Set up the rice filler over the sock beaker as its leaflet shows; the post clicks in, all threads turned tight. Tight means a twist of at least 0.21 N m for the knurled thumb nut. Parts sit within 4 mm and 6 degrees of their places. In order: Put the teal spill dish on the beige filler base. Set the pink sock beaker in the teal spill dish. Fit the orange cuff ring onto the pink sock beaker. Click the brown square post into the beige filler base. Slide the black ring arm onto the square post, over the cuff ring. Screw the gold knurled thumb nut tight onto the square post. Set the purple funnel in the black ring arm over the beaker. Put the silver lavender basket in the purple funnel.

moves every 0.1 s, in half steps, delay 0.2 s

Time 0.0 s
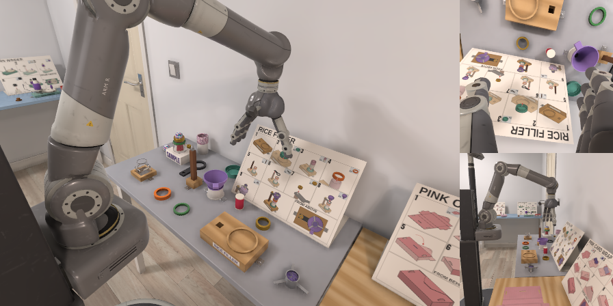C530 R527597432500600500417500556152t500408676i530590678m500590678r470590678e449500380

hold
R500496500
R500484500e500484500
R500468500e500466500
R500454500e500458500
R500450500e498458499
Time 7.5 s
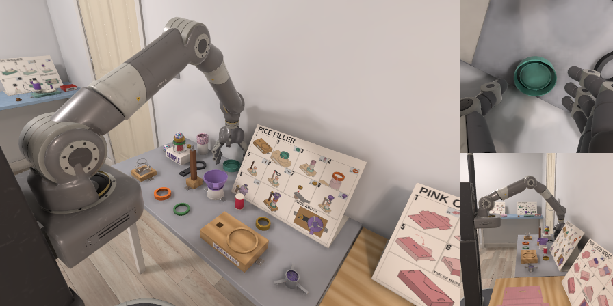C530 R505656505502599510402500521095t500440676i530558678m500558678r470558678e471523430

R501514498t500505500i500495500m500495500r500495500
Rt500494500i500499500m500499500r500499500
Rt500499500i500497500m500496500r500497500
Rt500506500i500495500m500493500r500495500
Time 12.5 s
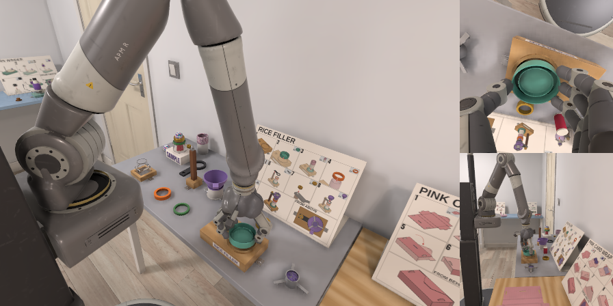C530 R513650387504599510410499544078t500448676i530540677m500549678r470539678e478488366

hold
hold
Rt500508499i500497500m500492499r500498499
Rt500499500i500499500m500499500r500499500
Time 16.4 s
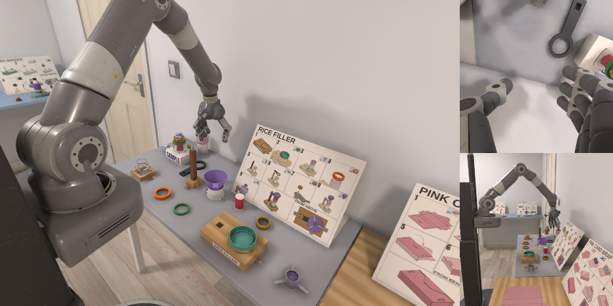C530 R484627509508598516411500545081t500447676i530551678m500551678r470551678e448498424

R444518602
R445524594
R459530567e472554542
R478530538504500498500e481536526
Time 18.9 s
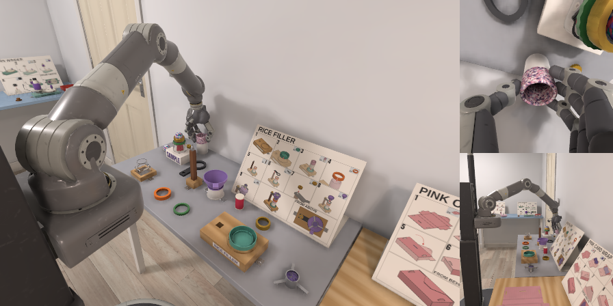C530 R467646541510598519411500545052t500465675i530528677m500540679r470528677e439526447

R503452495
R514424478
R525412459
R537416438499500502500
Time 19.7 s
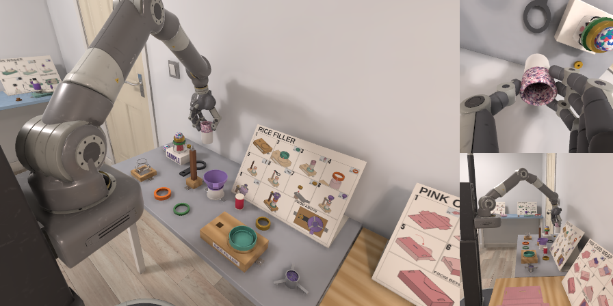C530 R477622526510598519411500545052t500464676i530528677m500540679r470528677e442506434

R549476395e513446433
R547480393e509452435
R544484394e512458435
R543490393499500502500e512462435
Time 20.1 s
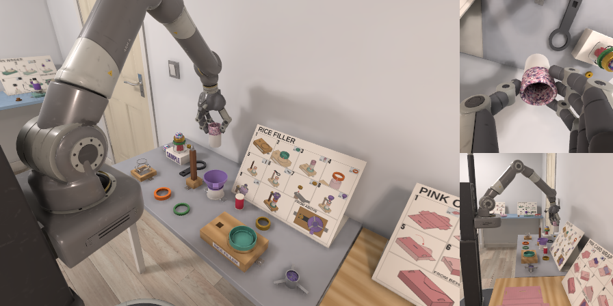C530 R487615503509598520411499545052t500464676i530528677m500540679r470528677e446492418

R541492392
R537494391
R535498390500500500500
R533500388
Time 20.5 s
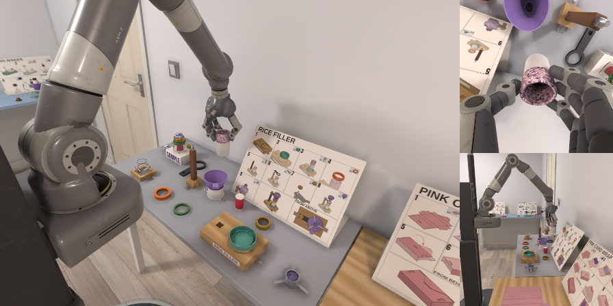C530 R497613478509598520411499545052t500464676i530528677m500540679r470528677e448483403

R533502388499500502500
R530504389
R527506387
R524506387
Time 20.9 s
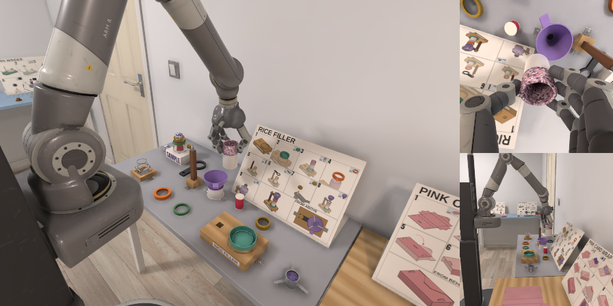C530 R504613453508598520411498545052t500464676i530528677m500540679r470528677e449478389

R524508387
R523512386499500502500
R518514385
R516514386500500500500
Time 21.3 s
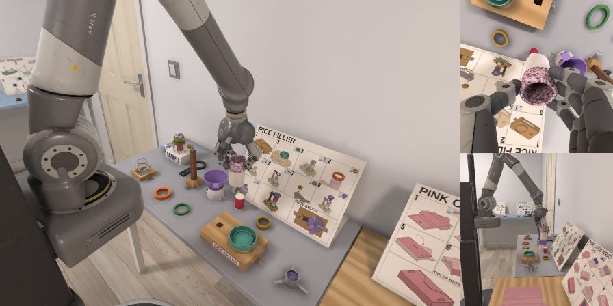C530 R510615428508598520411498545052t500464676i530528677m500540679r470528677e449475378

R513518386
R510526389
R509530395499500502500
R504532419
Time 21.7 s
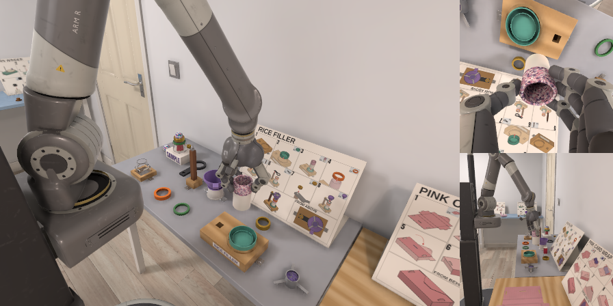C530 R513619402508598521410498544052t500464676i530528677m500540679r470528677e450474369

R500534446
R501530471
R500522490e521510478
R500512497e512506484
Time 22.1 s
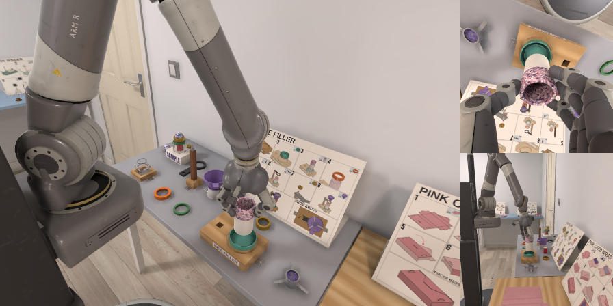C530 R514626387507598521411497545052t500464676i530528677m500540679r470528677e455475363

hold
hold
R500514503
R502526501497500500500e529512491
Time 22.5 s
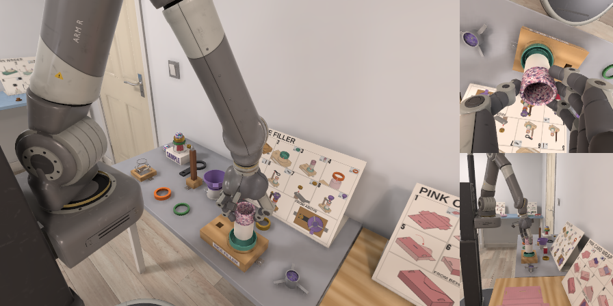C530 R514628386507598520410497544052t500464676i530528677m500540679r470528677e459477359

R502528501i500499500m500482496r500499500
R500522500
R497518500
R500512500e514508488
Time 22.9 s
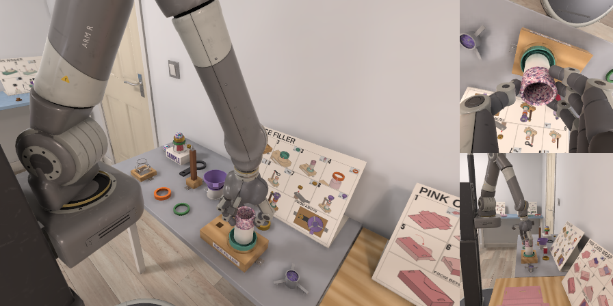C530 R514634386507598519410497544052t500464676i530528677m500540679r470528677e463479358

R500506500e509506487
Re502502494
R500500500
hold
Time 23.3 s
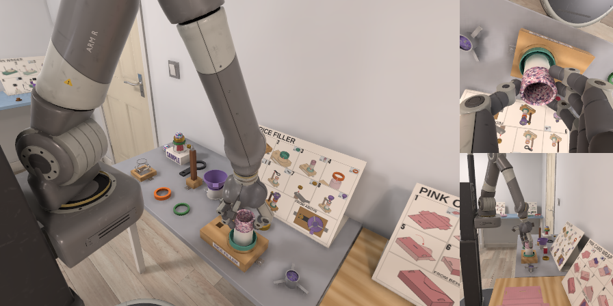C530 R514636386507598519410497544052t500464676i530528677m500540679r470528677e467481356

R500500500t500509498m500486497
Rt500503499i500499500m500495499r500499500
Rt500499500i500501500m500501500r500501500
Rt500498500i500502500m500502500r500502500
Rt500497500i500504500m500503500r500504500
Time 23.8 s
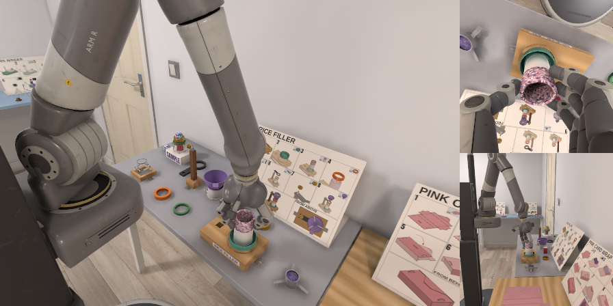C530 R514636386507598519410498544054t500463676i530528677m500541679r470528677e467481356

Rt500496500i500505500m500504500r500505500
Rt500489500i500514500m500509499r500515500
Rt500491500i500513500m500506499
Ri500510501m500501500r500510501
Rm500497500
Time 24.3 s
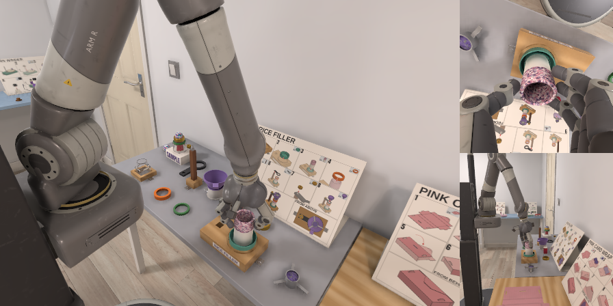C530 R514636386507598519410498544064t500459676i530535677m500546679r470535677e467481356

hold
hold
R500476500t500492500i500509500m500507500r500508500
R499450502t500491500m500508500r500509500e454478489
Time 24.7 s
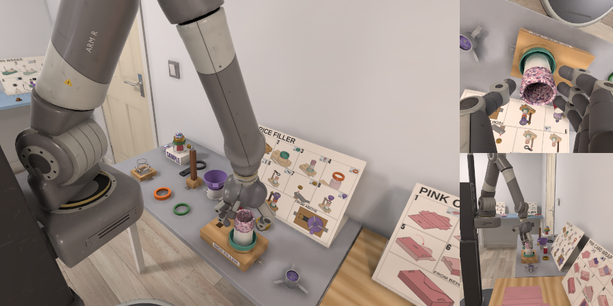C530 R514636386507598519410498544071t500453676i530545678m500546678r470545678e467481356

R492440511500502500500m500507500e444476492
R485446524499504502500e446476518
R469462557497510505500i500502500e452480539
R450480587497516505500e462486549
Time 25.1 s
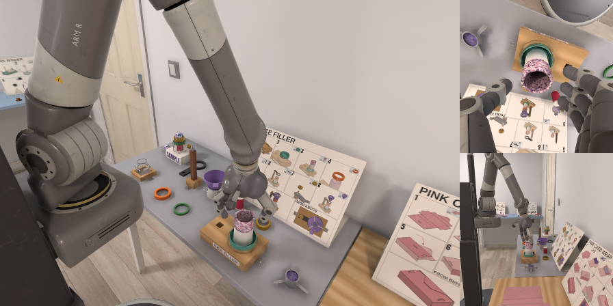C530 R513627387507598519411498545084t500445676i530553678m500553678r470553678e458476355

R437494595497520505500i500501500e472492549
R431504593495520506500e482496546
R428512586495520506500
R426516582497520505500
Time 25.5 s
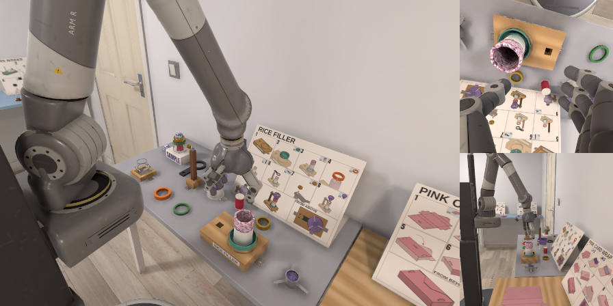C530 R503622403506599516417497555087t500444676i530554678m500554678r470554678e449473365

R424520578497520505500
R421522572497520505500
R419524568497520505500
R418526562497520505500
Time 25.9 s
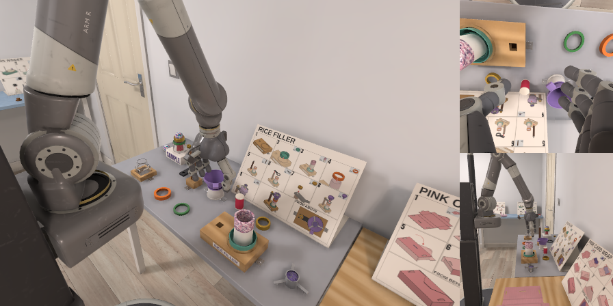C530 R487625422505599511426496567087t500444676i530554678m500554678r470554678e446473375

R418528559497518505500
R416534555495518504500
R415536553495518504500
R411542549498518503500
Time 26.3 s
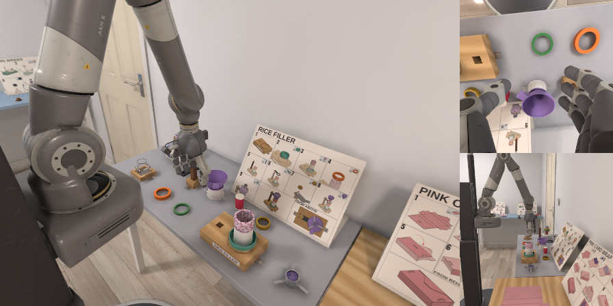C530 R468631436503600507437497578087t500444676i530554678m500554678r470554678e444476388

R407548544498518503500
R410560539496518502500
R418572532496516502500
R442568520498510503500
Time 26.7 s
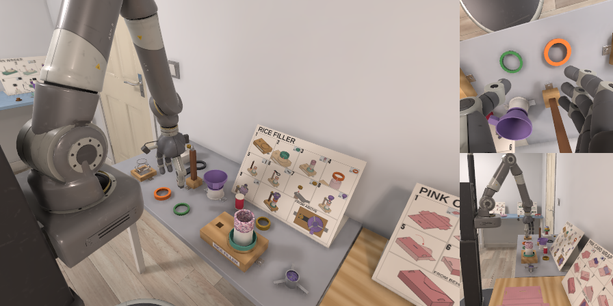C530 R449641446501600502449499586087t500444676i530554678m500554678r470554678e439481405

R471554506499504502500
R490532500
R497512500
hold
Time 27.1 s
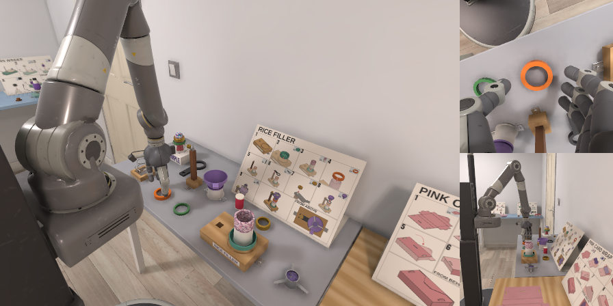C530 R436655451500600499456501590087t500444676i530554678m500554678r470554678e432492422

hold
R501514498t500502500i500499500m500499500r500498500
R501528498t500510500i500490500m500490500r500490500
R500532500t500512500i500488500m500488500r500488500
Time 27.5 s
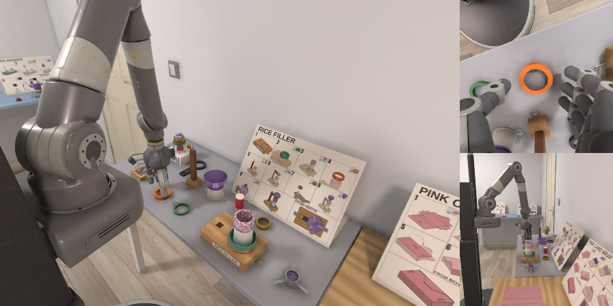C530 R435657451500600500456501590087t500444676i530554678m500554678r470554678e432493423

R500526500t500512500i500488500m500488500r500488500
R501514498t500502500i500499500m500499500r500499500
R502504501t500506499i500497499m500497499r500497499
Rt500511498i500495499m500494499r500495499
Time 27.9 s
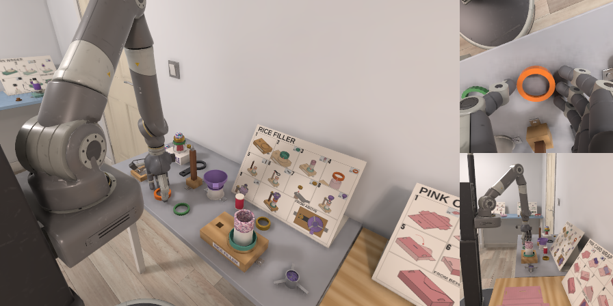C530 R435663451500600499456501590066t500454676i530544678m500543678r470543678e433498429

R500502500t500515498i500493499m500492499r500493499
Rt500512498m500491499
Rt500514498i500494500m500487499r500494500
Ri500495500m500485499r500495500
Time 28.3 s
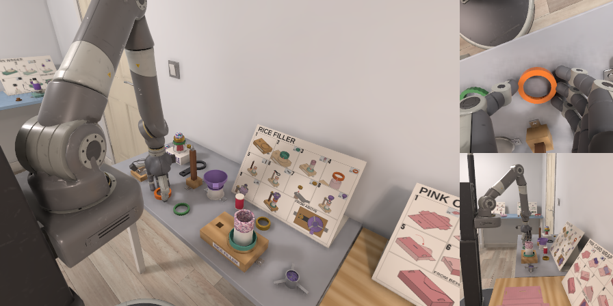C530 R435663451500600500456500590063t500458675i530539677m500544678r470538677e433498429

Rt500514497m500484498r500495499
Ri500497499m500483498
hold
R500498500
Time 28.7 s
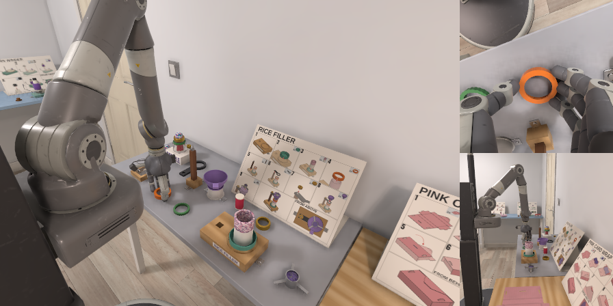C530 R435663451500600500456500590062t500460675i530533677m500545678r470534677e433498429

R500480500
R504454498500502500500
R516426494500504500500
R531408491500504500500
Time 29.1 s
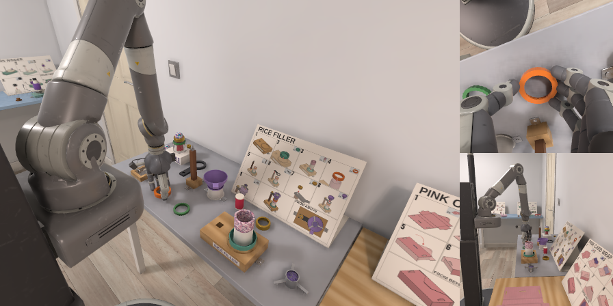C530 R435660451500600500456500590062t500460675i530532676m500545678r470534677e433497427

R550406485500508500500
R565414475500512500500
R578426467499516502500
R588438460497518500500
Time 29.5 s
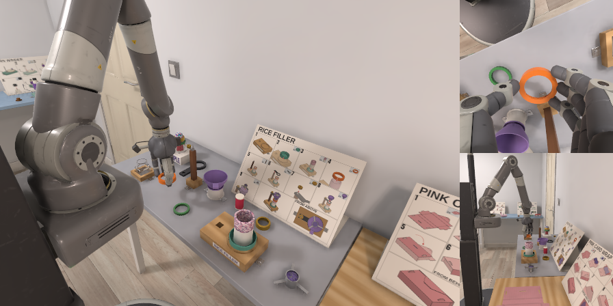C530 R444641448500600501461499592062t500460675i530532676m500545678r470534677e435483410

R591450452498518499500
R593460446500520500500
R592468440500520500500
R593472436498520499500
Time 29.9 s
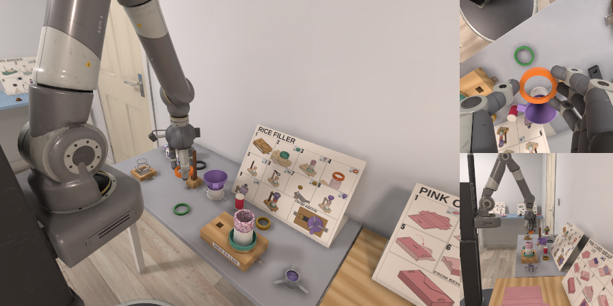C530 R463628439500600501474499597062t500460675i530532676m500545678r470534677e439476392

R588478433498520499500
R584484427498520499500
R583488422498522499500
R580490420498522499500
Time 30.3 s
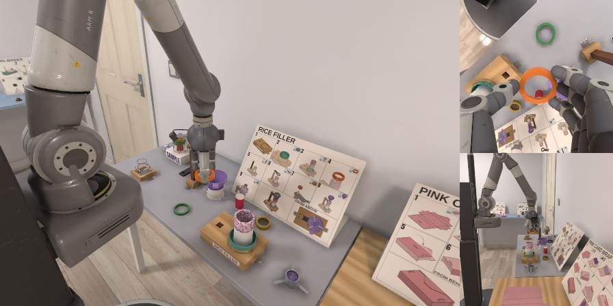C530 R483622424500600501489499599062t500460675i530532676m500545678r470534677e441473383

R575492416501520498500
R570496413500520500500
R564502408498520499500
R558508409498518499500
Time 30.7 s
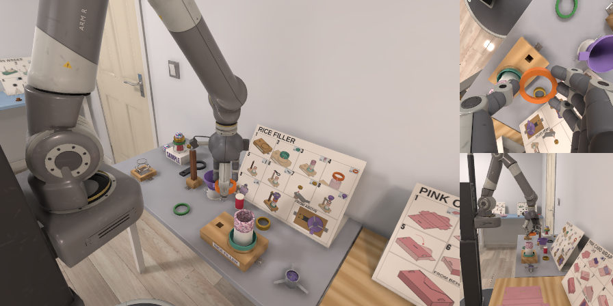C530 R500620406500600502506498600062t500460675i530532676m500545678r470534677e445473377

R544514425498516499500
R527518448498510499500e523510502
R513518475498504499500
R505514494
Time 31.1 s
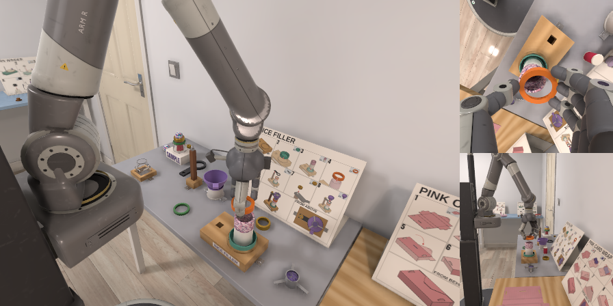C530 R512622388500600501519499598062t500460675i530532676m500545678r470534677e452475374

R500508500
hold
hold
Ri500500501r500496499
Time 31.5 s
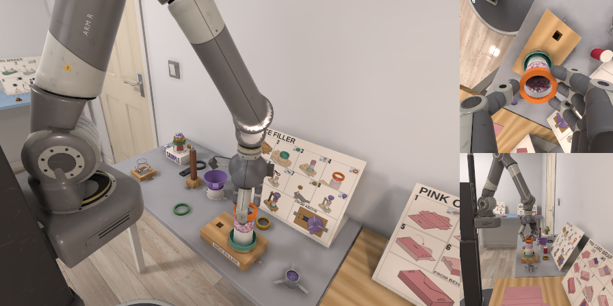C530 R513625386500600501520499598062t500460675i530532676m500545678r470534677e455476375

R500502500
R500514500
R499528502502500501500
R499528502
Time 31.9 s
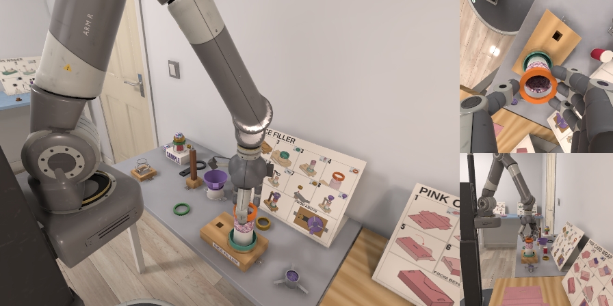C530 R513625386501600501520499598062t500460675i530532677m500545678r470534677e455476375

R500520500
R500510500
hold
hold
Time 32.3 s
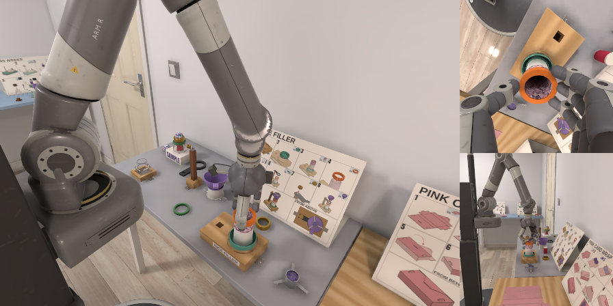C530 R513631386500600501520499598062t500460675i530532677m500545678r470534677e459479376

Rt500513498
Rt500504502i500510503m500491501r500509503
Rt500483507i500545503m500509504r500536505
Rt500461504i500566495m500533502r500573491
Rt500453498i500568483m500542498r500568483
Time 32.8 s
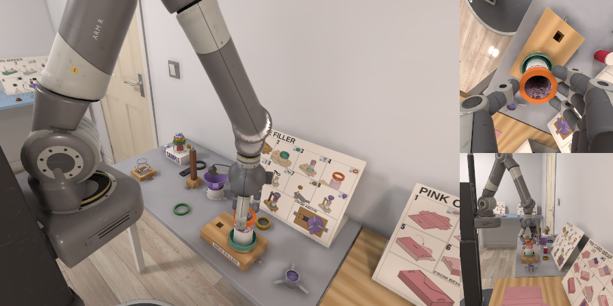C530 R513631386500600501520499598064t500459677i530539680m500545679r470539679e460479376

Rt500463495i500543482m500529497r500550477
Rt500482496m500517496r500522486
Rt500492497i500514489r500513490
Rt500495498i500511491r500506495
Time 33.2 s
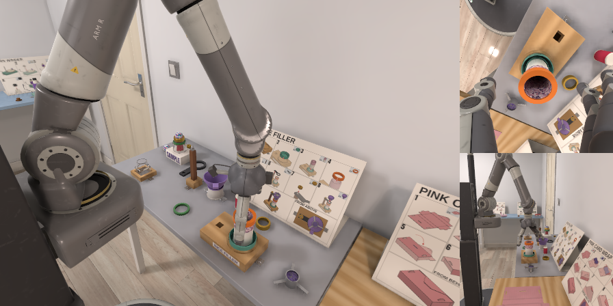C530 R513631386500600501520499598149t500413678i530613667m500585680r470616664e460479376

R500496500t500501499m500496500
R500480500t500510499m500488500
R498466503500502500500m500488500
R486466522500506500500t500510499m500490499
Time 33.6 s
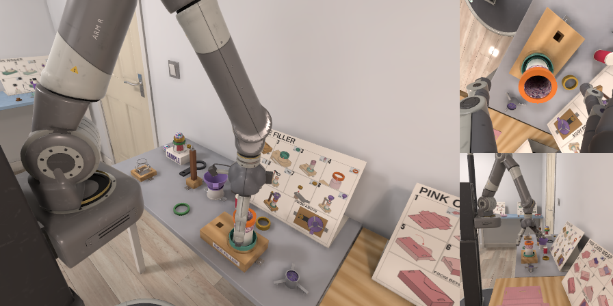C530 R513630386500600501520499598152t500410677i530624657m500586679r470624657e460479376

R474476543500508500500t500508499m500489499
R466486562500510500500t500507500m500489500
R460494572499512502500t500507500m500488500
R458500576499512502500t500507500m500487500
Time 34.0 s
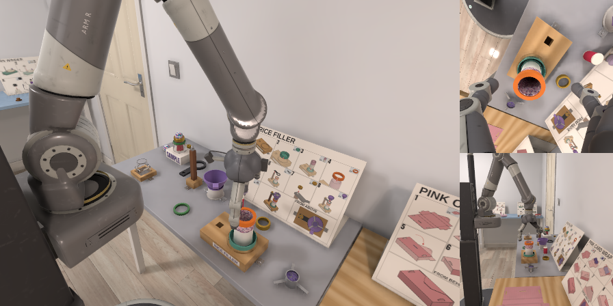C530 R509624393501600501524499597124t500423676i530625657m500570678r470624657e452476376

R458504576502514501500t500508500m500488500
R456506575502514501500t500508499m500488500
R456506575500512500500t500508499m500488500
R458508576500512500500t500509500m500488500
